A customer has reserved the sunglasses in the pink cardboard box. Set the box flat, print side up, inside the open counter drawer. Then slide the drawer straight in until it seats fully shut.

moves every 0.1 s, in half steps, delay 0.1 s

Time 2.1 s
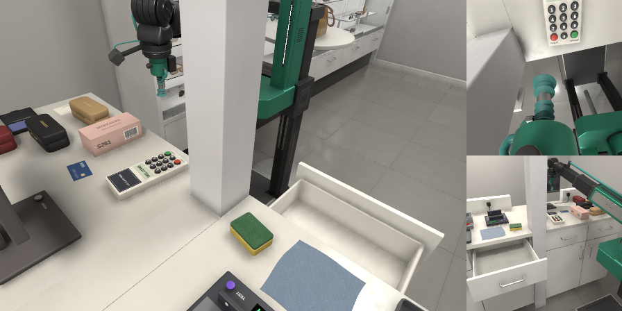C537 R459581413500600500426500567040e466543435

hold
R487508509500496500500
R469520525500490500500
R450530541500480500500
R440538549500468500500
R437540550500462500500
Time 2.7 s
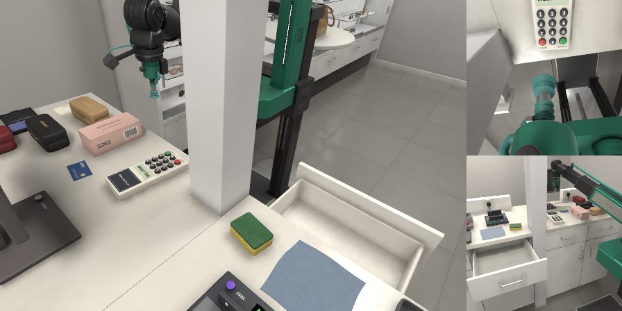C537 R451586419500600500419500559040e461546439

R435540551500460500500
R434540553500460500500
R434542553500460500500
R435542551500460500500
R435540551501460503500
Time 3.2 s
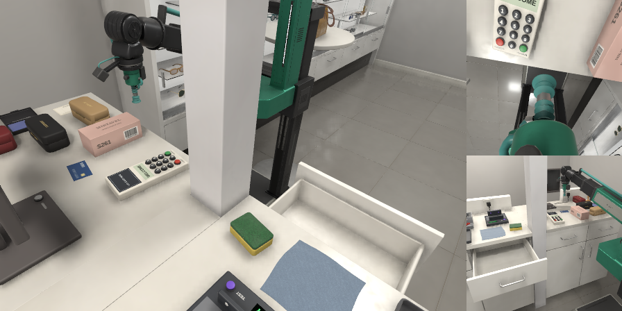C537 R434597433501600500404501526040e447556452

R436540552501460503500
R436542554500458500500
R435542551500458500500
R435540551500460500500
R434540553500462500500
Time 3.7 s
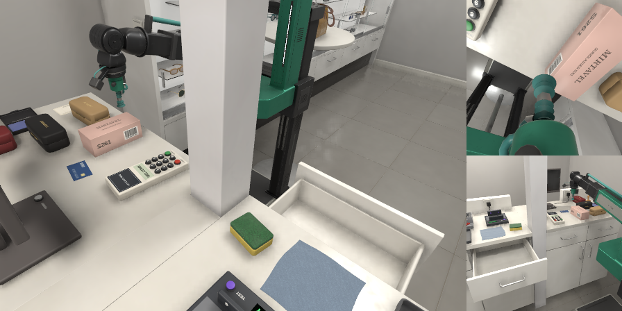C537 R417608447500600500401500490040e433565465

R434542553499464502500
R438538549501474503500
R448532542
R465522528
R486508511500500500500
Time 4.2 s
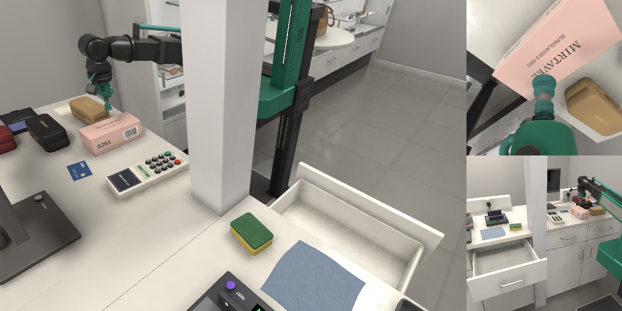C537 R402618459500600500405500468040e420574476

hold
hold
R500506500500500500460
R497532501
R496560500
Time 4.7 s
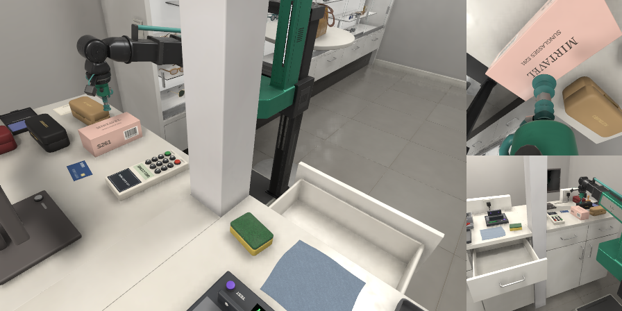C537 R401619460500600500405500468040e419575477

R496564500
R497548501
R500532500
R500524500
R500514500
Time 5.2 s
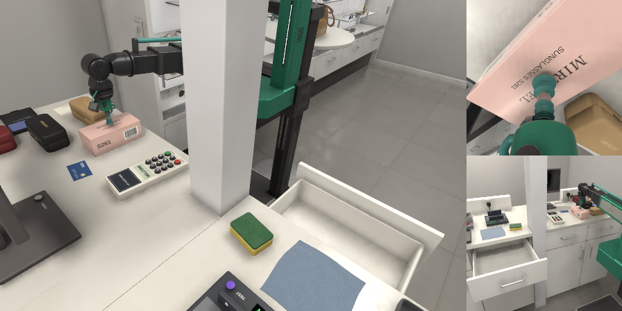C537 R400631460500600500405500468000e418586477

hold
hold
R500488500
R502470501
R505444498
R508426497
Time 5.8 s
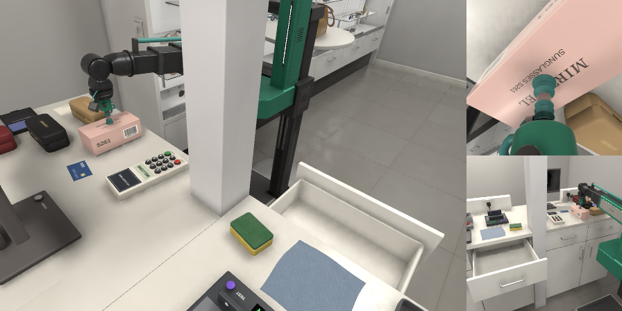C537 R400630460500600500405500468000e418585478

R514418493
R519424493
R513452495
R505484498
hold
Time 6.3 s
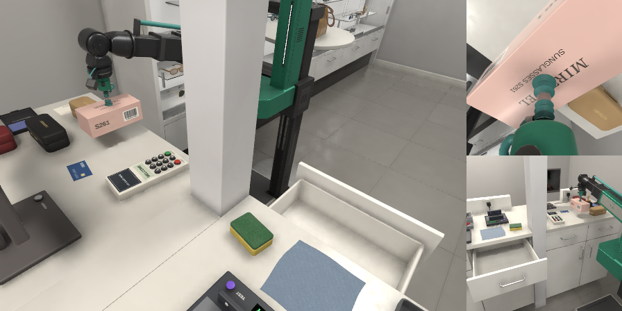C537 R404613459500600500405500468000e421570476

hold
R528492497500502500500
R555486495500506500500
R587480494500514500500
R602480494500524500500
